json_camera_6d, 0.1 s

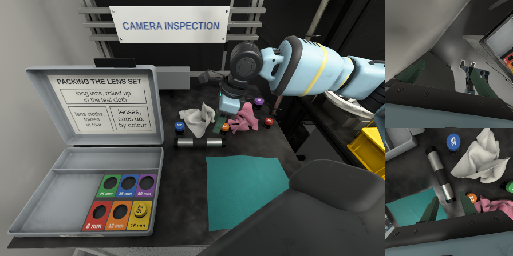R 81 -16 520, -21 68 71, 14 -69 71, 49. L -545 187 68, 0 71 71, 87 -35 35, 110. Base. Head -30 45. Camera 463, 0 -71 -71
{"right": {"position": [0.081, -0.016, 0.520], "rotation": [-0.968, -0.247, -0.047, 0.143, -0.694, 0.705], "gripper": 0.049}, "left": {"position": [-0.545, 0.187, 0.068], "rotation": [-0.499, -0.613, 0.612, 0.867, -0.353, 0.352], "gripper": 0.110}, "base": [0.000, 0.000, 0.000], "head": [-0.521, 0.786]}

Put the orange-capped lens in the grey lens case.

{"right": {"position": [0.110, -0.040, 0.544], "rotation": [-0.966, -0.256, -0.038, 0.157, -0.695, 0.702], "gripper": 0.049}, "left": {"position": [-0.545, 0.187, 0.068], "rotation": [-0.499, -0.613, 0.612, 0.867, -0.353, 0.353], "gripper": 0.110}, "base": [0.000, 0.000, 0.000], "head": [-0.520, 0.786]}
